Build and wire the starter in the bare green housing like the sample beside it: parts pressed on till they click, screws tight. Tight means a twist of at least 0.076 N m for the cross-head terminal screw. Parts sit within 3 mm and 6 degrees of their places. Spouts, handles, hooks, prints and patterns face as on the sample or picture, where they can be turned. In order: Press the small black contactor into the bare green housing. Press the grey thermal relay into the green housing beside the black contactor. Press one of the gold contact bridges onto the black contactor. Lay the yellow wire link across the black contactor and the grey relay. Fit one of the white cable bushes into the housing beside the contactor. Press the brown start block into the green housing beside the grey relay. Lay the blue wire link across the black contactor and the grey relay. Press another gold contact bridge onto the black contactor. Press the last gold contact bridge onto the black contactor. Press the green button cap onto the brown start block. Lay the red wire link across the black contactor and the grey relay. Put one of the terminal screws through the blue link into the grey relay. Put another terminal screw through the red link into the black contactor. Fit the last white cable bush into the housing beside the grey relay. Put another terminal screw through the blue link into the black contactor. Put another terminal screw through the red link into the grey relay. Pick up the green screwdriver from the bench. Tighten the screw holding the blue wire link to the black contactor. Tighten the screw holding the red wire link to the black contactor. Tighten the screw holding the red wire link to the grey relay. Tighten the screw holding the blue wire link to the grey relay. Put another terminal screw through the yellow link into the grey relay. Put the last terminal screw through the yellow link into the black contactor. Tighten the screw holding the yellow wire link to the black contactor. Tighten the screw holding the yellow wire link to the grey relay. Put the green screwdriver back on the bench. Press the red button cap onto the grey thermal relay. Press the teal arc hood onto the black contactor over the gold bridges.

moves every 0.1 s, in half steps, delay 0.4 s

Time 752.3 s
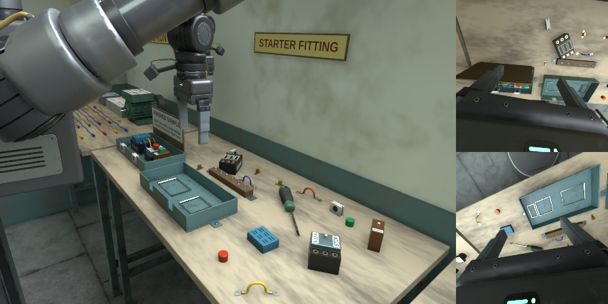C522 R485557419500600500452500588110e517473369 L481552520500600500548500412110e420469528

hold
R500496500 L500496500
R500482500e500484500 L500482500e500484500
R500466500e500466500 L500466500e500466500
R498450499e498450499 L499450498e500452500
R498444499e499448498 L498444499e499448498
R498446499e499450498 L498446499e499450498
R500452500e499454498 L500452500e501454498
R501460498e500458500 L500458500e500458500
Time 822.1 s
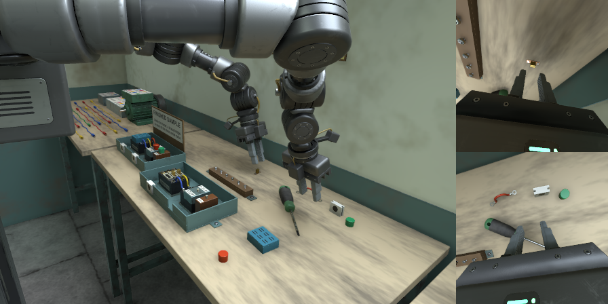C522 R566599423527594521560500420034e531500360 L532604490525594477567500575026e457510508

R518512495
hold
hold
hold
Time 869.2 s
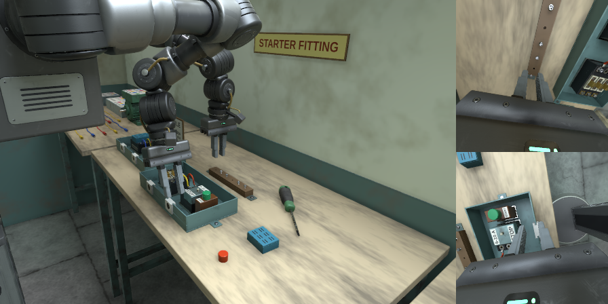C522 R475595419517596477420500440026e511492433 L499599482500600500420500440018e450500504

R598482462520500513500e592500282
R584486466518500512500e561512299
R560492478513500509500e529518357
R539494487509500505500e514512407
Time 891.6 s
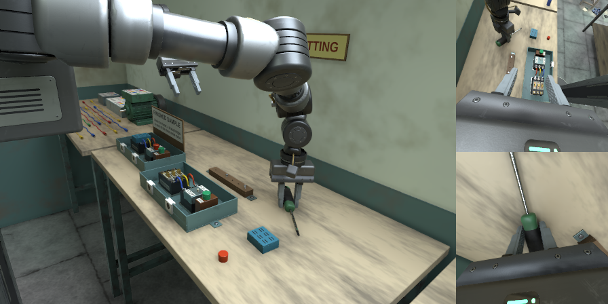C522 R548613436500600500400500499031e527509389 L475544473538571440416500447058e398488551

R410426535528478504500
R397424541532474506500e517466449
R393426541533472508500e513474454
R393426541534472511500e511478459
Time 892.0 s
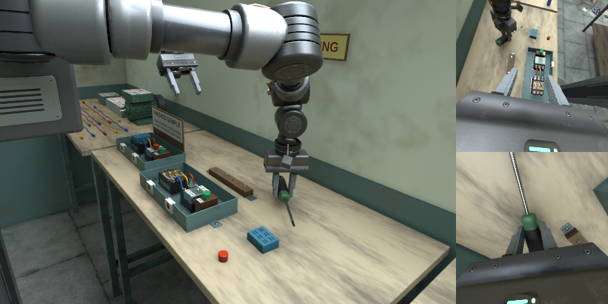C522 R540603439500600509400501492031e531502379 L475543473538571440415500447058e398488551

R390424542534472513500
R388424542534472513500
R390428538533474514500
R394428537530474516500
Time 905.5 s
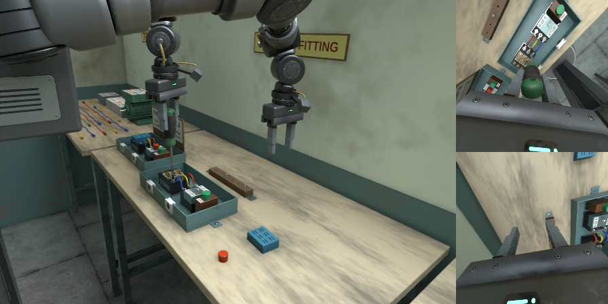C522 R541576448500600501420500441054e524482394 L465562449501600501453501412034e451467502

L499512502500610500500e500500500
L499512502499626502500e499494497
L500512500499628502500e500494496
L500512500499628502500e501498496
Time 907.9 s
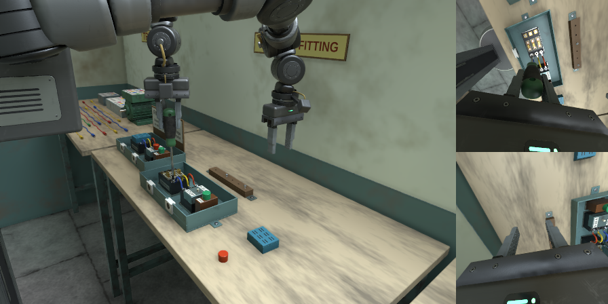C522 R541576448500600500420500441054e524482394 L465562449501600501599499487034e449456496

L499508502499592502500e500496494
L499500502499528502500
L499496502499460502500
L500494500500410500500
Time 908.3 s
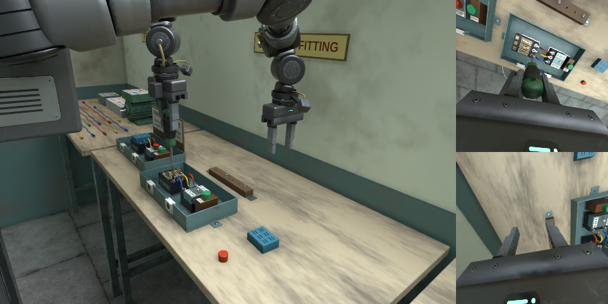C522 R541576448500600500420500441054e524482394 L465562449501600501555500416034e448454494

L500496500500380500500
L498498499500372500500e502508505
L498500499500370500500
L500498500501370498500
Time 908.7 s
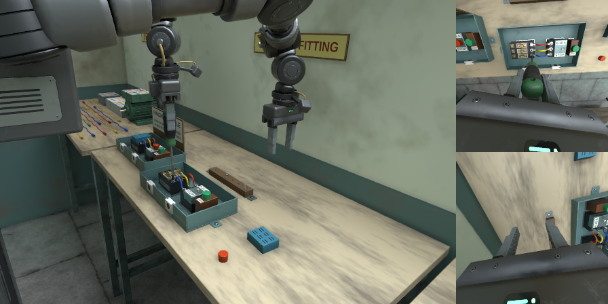C522 R541577448500600500420500441054e524482394 L465562449500600501548500412034e448454495

L500500500501370498500
L500500500499370497500e501510509
L500500500498370499500
L500498500498370499500
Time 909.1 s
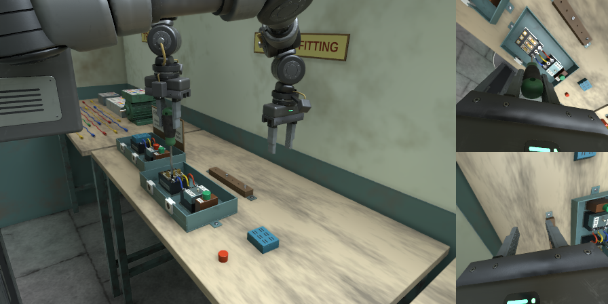C522 R541576448500600500420500441054e524482394 L465561449499600501598501480034e449456496

L500500500500370500500e502510507
L500500500500370500500
L500500500500372500500
L500498500500370500500e501508503
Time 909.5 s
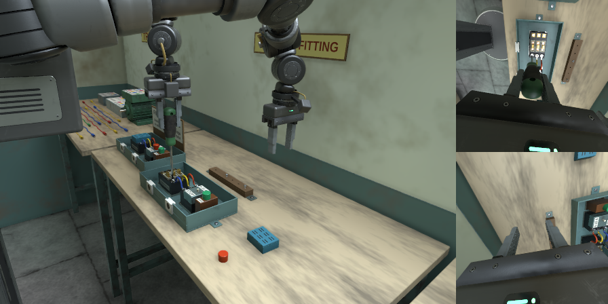C522 R541576448500600500420500441054e524482394 L465561449499600500577500564034e449459499

L500500500500368500500
L498500499501370498500
L498500499501370498500
L500498500500370500500e500508504
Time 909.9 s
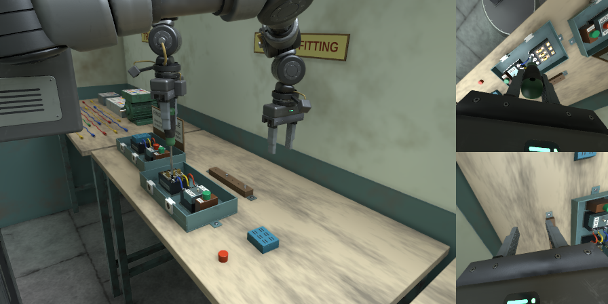C522 R541576448500600500420500441054e524482394 L465561449499600500500500600034e449461500

L500498500498370499500
L500500500500370500500
L498500499500370500500e503508503
L498500499500370500500
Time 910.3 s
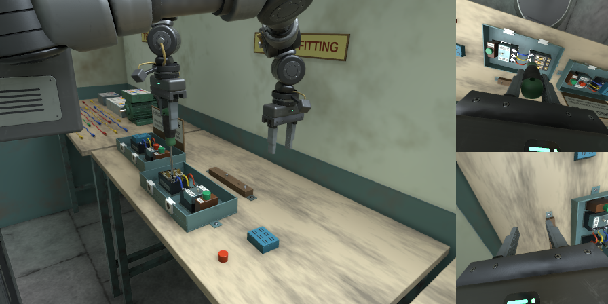C522 R541576448500600500420500441054e524482394 L465561449500600500422500562034e450463501

L498498499500370500500
L498500499500370500500e502506501
L500504500498396499500
L500514500500444500500
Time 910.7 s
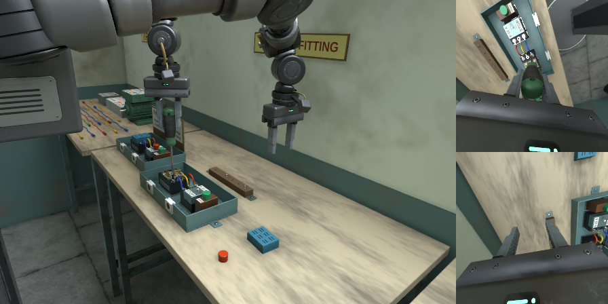C522 R541576448500600500420500441054e524482394 L465561449500600500402500478034e450465502

L500516500
L498512499500498500500
hold
hold
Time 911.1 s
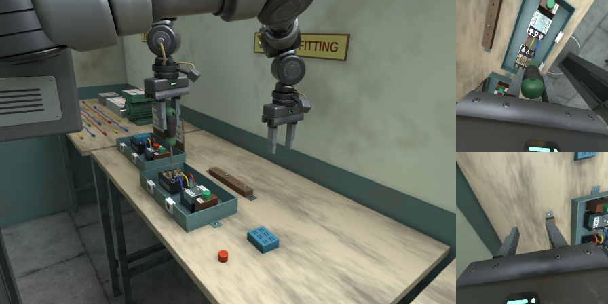C522 R541577448500600500420500441054e524482394 L465562449500600500445500416034e450467502

hold
L501512503499548502500
L499512502499596502500
L500512500499622502500e501498498
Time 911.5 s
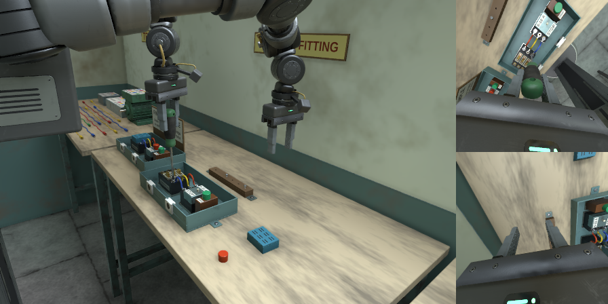C522 R541576448500600501420500441054e524482394 L465562449501600501448501414034e451467502

L500512500500626500500e501498498
L500512500499626502500e501498496
L500512500499628502500e501500498
L500512500499626502500e501498496
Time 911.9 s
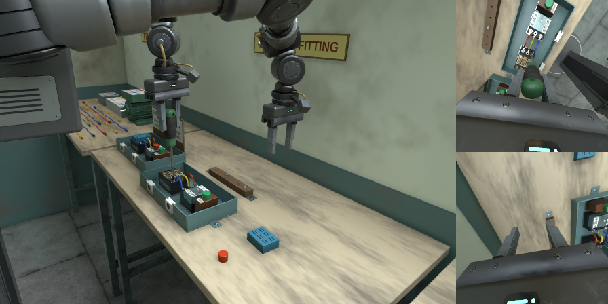C522 R541576448500600500420500441054e524482394 L465562449501600500419501441034e450466502

L500512500499626502500e501500496
L500512500499628502500e501500496
L498512499499626502500e501500496
L498512499499628502500e502498494
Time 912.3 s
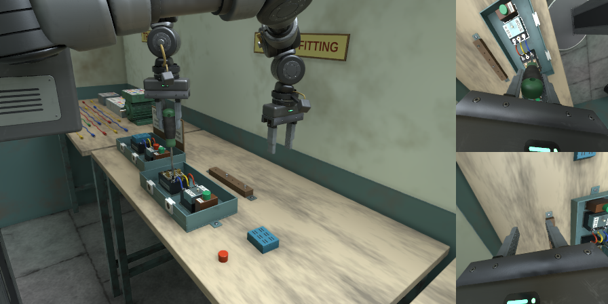C522 R541576448500600500420500441054e524482394 L465562449500600500402500521034e450464501

L498512499499626502500e502498494
L498512499499628502500e502498494
L498512499499628504500e502498494
L498512499499626504500e502500494
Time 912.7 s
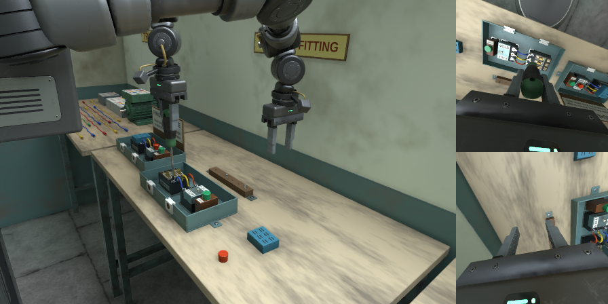C522 R541576448500600500420500441054e524482394 L465562449500600500451500587034e450462499

L498512499499626504500e503500493
L497512501499628502500e502500494
L497512501499626502500e503498493
L497512501499628502500e502498488
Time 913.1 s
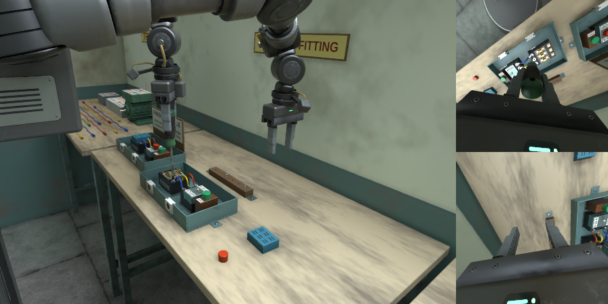C522 R541576448500600500420500441054e524482394 L465562449500600501533499594034e449459498

L497512501501628503500
L499512502501628503500
L499512502501628503500
L499512502501626503500
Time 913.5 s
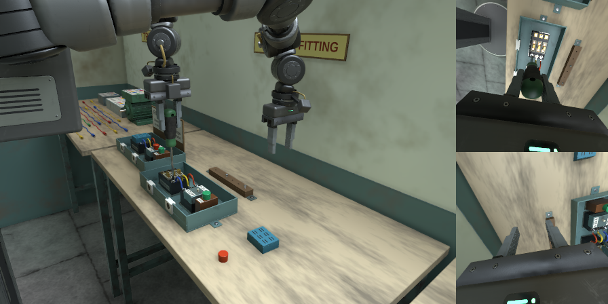C522 R541576448500600501420500441054e524482394 L465562449501600501592499538034e449457496

L499512502501628503500e502496488
L499512502501626503500e503494486
L499512502501616503500e502496488
L499504502500560500500
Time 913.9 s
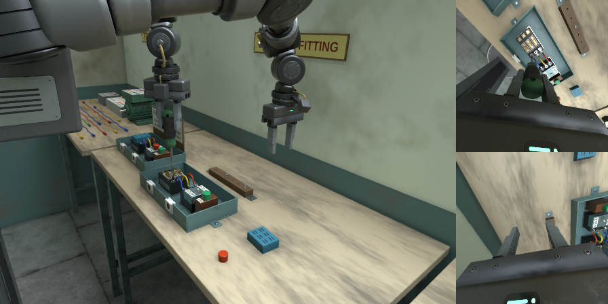C522 R541576448500600501420500441054e524482394 L465562449501600501589500455034e449456495

L499496502500494500500
L499494502500432500500
L500494500500394500500
L498498499500376500500e503506503
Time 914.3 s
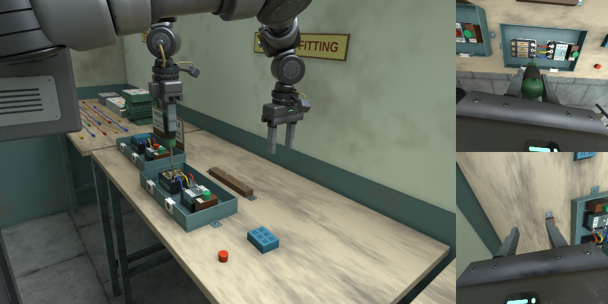C522 R541576448500600501420500441054e524482394 L465562449501600501532501405034e448454494

L498500499500372500500
L501500498500372500500
L500500500500370500500
L500500500500370500500e501510509
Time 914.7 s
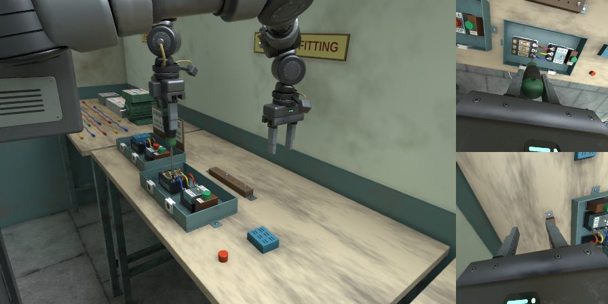C522 R541576448500600500420500441054e524482394 L465562449500600501573500431034e448455495

L500500500498370499500
L498498499500370500500
L498498499500370500500e502508507
L500500500501372498500
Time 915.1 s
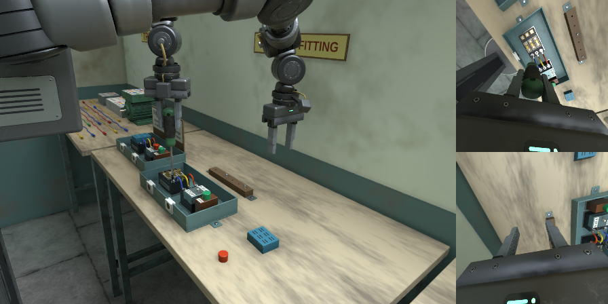C522 R541576448500600500420500441054e524482394 L465562449499600501599501512034e449457497

L500500500501372498500
L500500500500370500500e501512509
L500500500500370500500
L499500502500372500500
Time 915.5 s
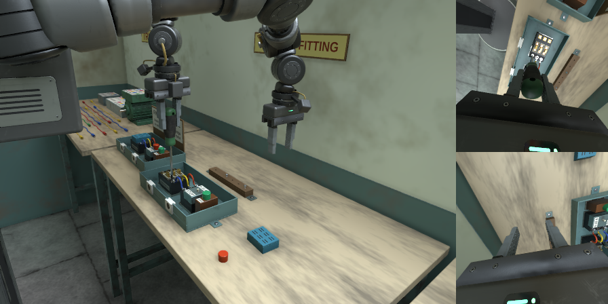C522 R541576448500600500420500441054e524482394 L465562449499600500554501584034e449459498

L500498500501372498500e502508507
L500498500501370498500
L500500500500372500500e500506504
L498500499498372499500
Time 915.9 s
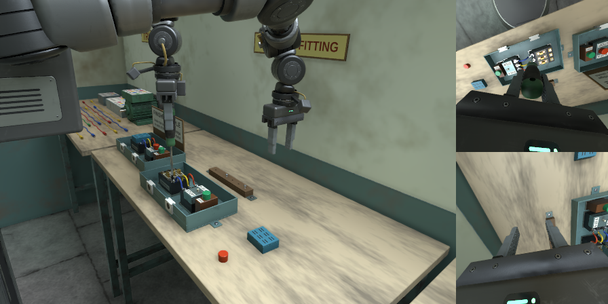C522 R541577448500600500420500441054e524482394 L465562449499600500469500595034e449462500

L498500499498370499500
L498498499500372500500e502504501
L498500499500372500500
L500498500500372500500
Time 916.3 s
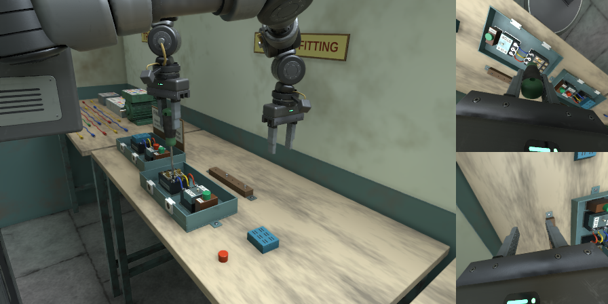C522 R541577448500600500420500441054e524482394 L465562449500600500407500537034e450463501

L498502499500378500500
L500508500500418500500
L500516500
L500514500500494500500
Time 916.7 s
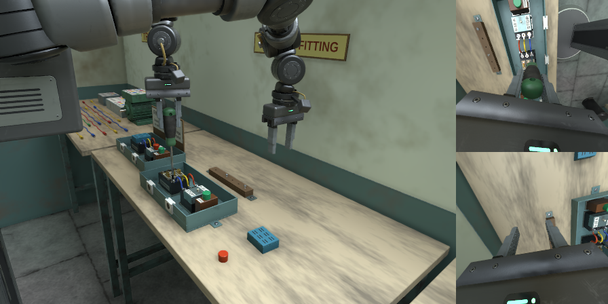C522 R541576448500600500420500441054e524482394 L465562449501600500412500452034e450465502

hold
hold
L499514502
hold
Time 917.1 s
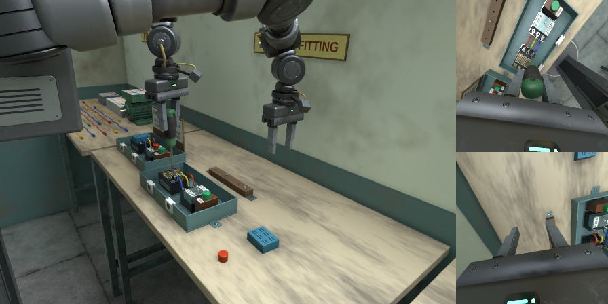C522 R541576448500600500420500441054e524482394 L465562449501600500443501418034e451467502

L499514502500526500500e503504499
L499514502499570502500e501500498
L501514503499608502500e501500498
L502514501499624502500e501500498
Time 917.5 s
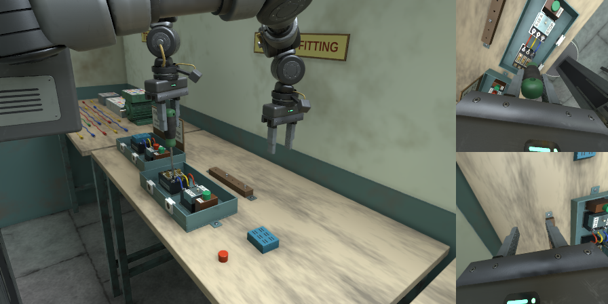C522 R541576448500600500420500441054e524482394 L465562449501600501444501417034e451467502

L500514500499626502500e502500494
L500514500499626502500
L500514500499626502500
L500514500499624502500
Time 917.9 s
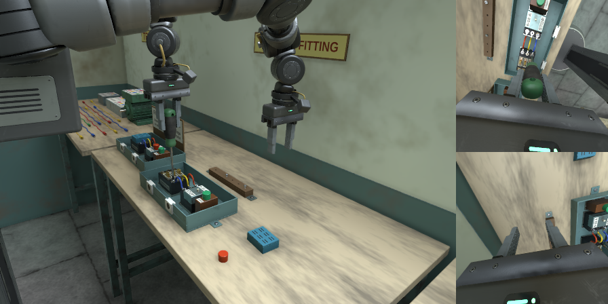C522 R541576448500600501420500441054e524482394 L465562449501600500411501454034e450465501

L500514500499624502500e501500496
L500514500499624502500e501498496
L500516500499626502500e502496494
L498516499499628502500e503500497
